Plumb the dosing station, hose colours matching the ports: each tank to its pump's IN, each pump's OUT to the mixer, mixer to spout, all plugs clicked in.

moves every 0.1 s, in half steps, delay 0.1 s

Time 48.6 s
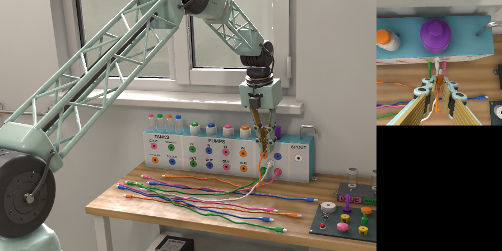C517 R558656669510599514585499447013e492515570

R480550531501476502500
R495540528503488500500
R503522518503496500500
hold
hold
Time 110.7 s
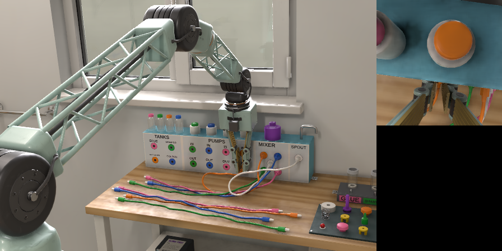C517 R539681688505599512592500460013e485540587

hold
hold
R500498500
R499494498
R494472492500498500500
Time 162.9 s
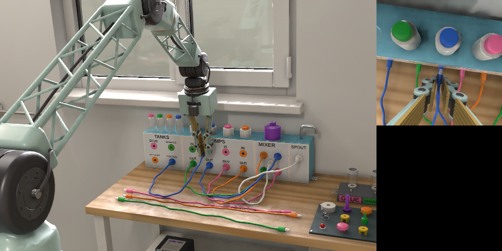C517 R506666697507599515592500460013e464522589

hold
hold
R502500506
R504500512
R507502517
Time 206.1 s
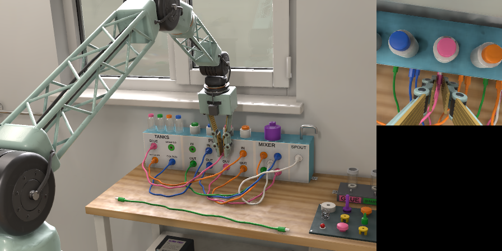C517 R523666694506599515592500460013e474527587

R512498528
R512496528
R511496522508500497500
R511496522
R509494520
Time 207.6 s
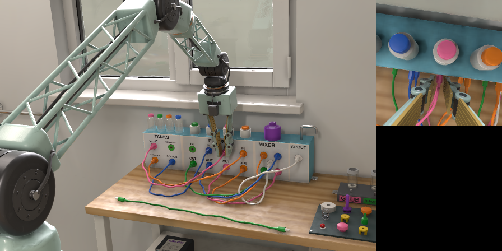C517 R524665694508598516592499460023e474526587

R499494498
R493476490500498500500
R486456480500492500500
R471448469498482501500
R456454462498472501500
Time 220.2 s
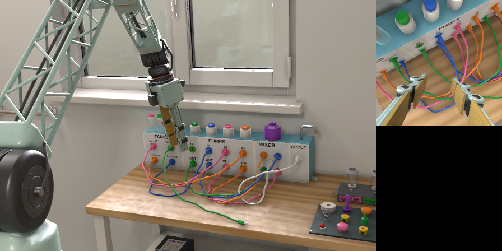C517 R483652682517598510547501412060e445499582

R544502413496538501500
R545502412496538501500
R544502410496538501500
R544504410496538501500
R544506413496538501500
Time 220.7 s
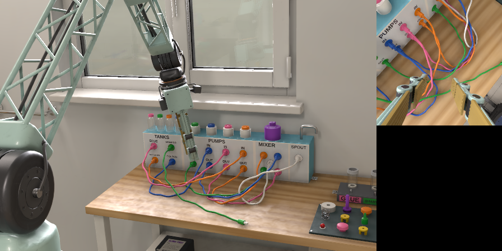C517 R495653658518598504512502401060e452489572

R545508414496538501500
R543510418496538501500
R541512422496538501500
R539516426497538500500
R538520432497538500500
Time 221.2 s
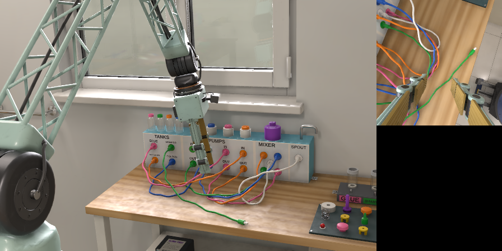C517 R506655635517599497476501403060e460484564

R535520439497536500500
R531524444496536501500
R531530446497538500500
R530536452497536500500
R528540456497532500500
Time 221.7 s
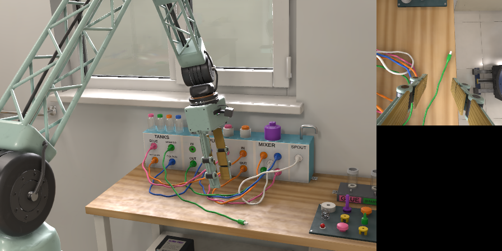C517 R515661618514599491443501418060e469485561

R523540467499522498500
R517534478499512498500
R509520489
R503506498500502500500
hold
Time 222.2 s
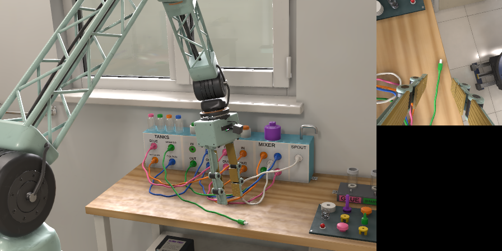C517 R521671610512598487429500430060e476490562

hold
R503516498498498497462
R508532494494498495500
R513550491493500493500
R517556483495500493500
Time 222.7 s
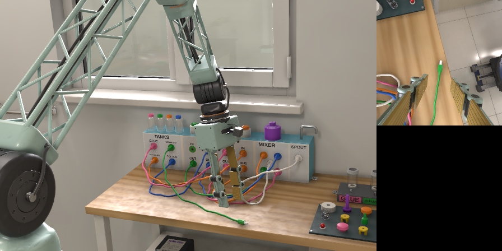C517 R522674609514598486429500430051e477493564

R518552480497498495500
R517542483
R512528489
R509520491
hold
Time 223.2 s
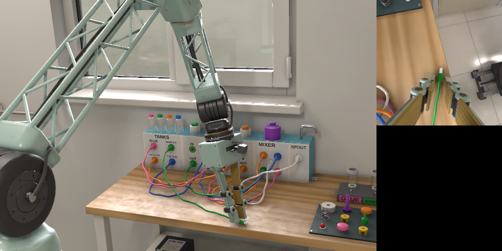C517 R526687605517597482429500429022e481502569

R500502500
R500502500
hold
R500502500499500498490
R500502500499500498490
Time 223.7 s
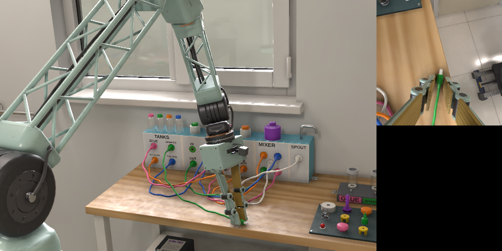C517 R527688604517597483429500429022e482503569

R500502500500500500490
R500500500500500500485
R500500500
hold
R500496500
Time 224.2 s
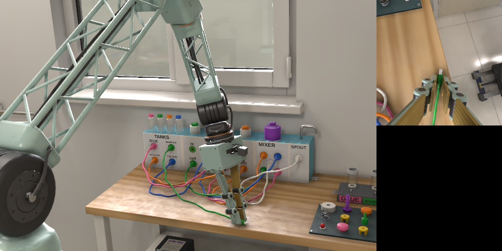C517 R527688604518597482429500429013e481503569

R500474503
R498446504501496502500
R492420513501484502500
R486410525501476502500
R481416535498470501500
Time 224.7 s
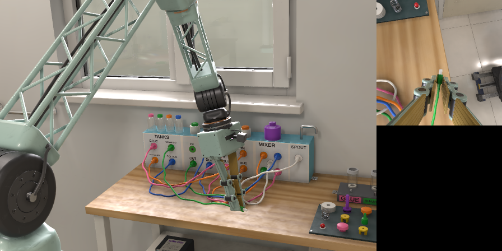C517 R525674607519597486436501423013e478495565

R480432541498466501500
R477446548498464501500
R475454552500464503500
R474462557500464503500
R474468560501464502500
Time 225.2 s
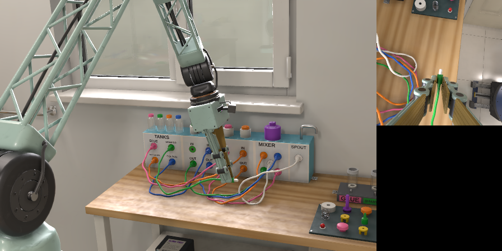C517 R519657619522597491464500407013e468484561

R472476564501464502500
R471478567501464502500
R468484572502464503500
R469486574504466502500
R470490575504464502500
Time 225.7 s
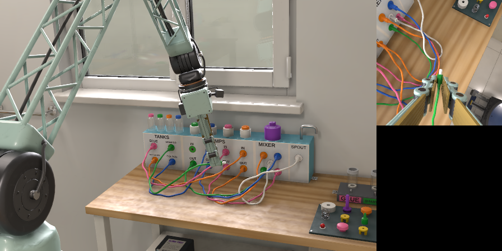C517 R511651638522598498498499400013e461483564

R468494576502464503500
R468498579501464502500
R469500581503464500500
R469500578504464502500
R470504575504464502500
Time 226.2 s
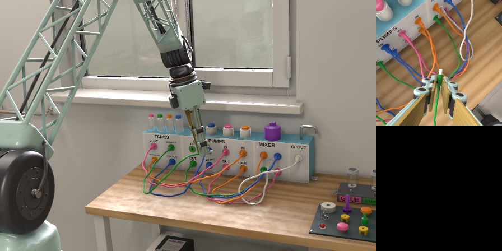C517 R502650660520598505532498405013e455489571

R471506574504464502500
R473510573502464503500
R475512569502464503500
R476514563504464502500
R478516559503464500500
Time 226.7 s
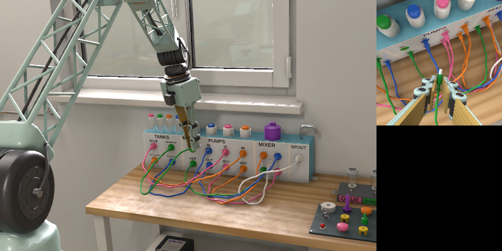C517 R494652679515598510563499422013e453499579

R482520557503464500500
R485526555501464502500
R488526552502464503500
R493534552504466502500
R496542550503470500500
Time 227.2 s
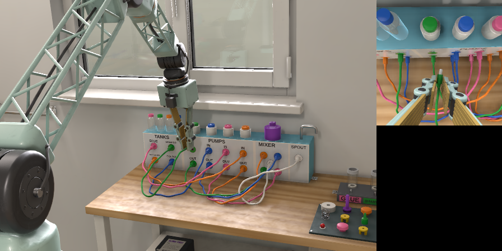C517 R490658695509599513586499448013e452511587

R503540542503480500500
R506534530503490500500
R508518514
R503506505
hold
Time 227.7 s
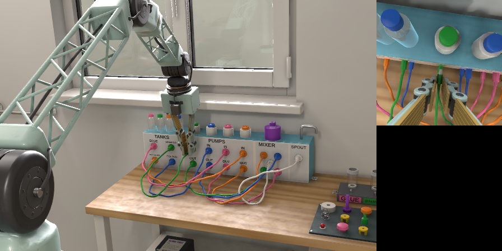C517 R490666703507599515592500460013e454523593

hold
hold
R503500505502500499500
R505498511503500498500
R505500514503500498500
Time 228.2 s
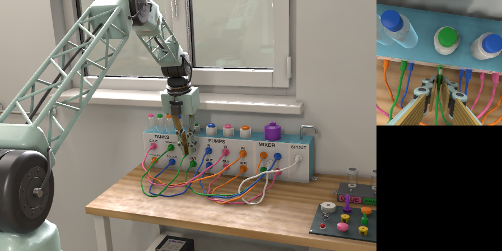C517 R491666704507598516592500460013e454523593

R504500512
R504502509
R503500505
R503500505503500500500
hold
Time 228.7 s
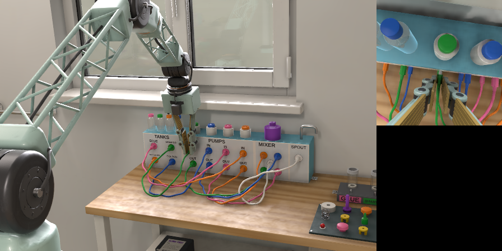C517 R492666706508598518592500460013e455524593

hold
R506498513
R510498525
R512496528502500499500
R512496528
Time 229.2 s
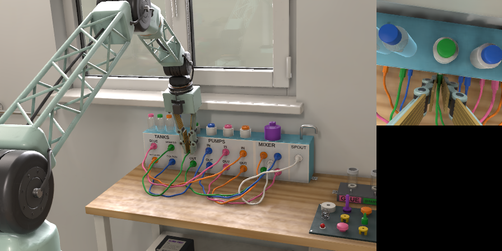C517 R492666708507598516592500460013e455527594

R511496522
R511496522
R511494522509500496500
R509494520
R503498508
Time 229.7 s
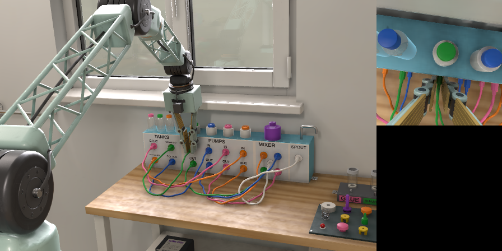C517 R492666708507599515592500460013e455529595

R499500496506500498500
R498500494
R500500493
hold
hold
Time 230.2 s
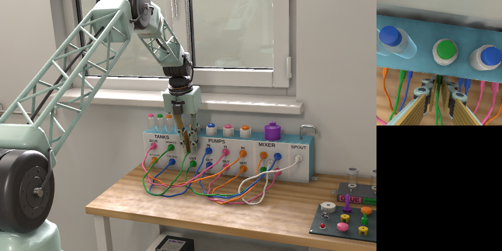C517 R492666708508598519592500460013e455525594

R499498496497500500510
hold
R498496494
hold
hold
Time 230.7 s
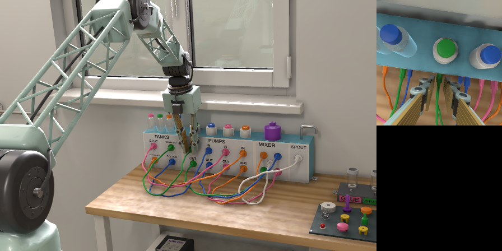C517 R492665707508598518592500460023e455526594

R499494498
R496474491
R492450479
R485430464
R478418452
